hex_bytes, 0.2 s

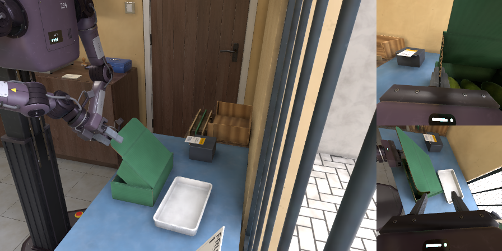R -234 491 820, 62 73 30, 75 -45 -48, 60. L -147 665 1072, 97 10 -21, -21 -3 -98, 2. Base. Camera 767, 2 46 89, 100 -4 0

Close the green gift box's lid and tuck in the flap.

98D7D09408EF77E6C873A800800800800800800FF4800800800
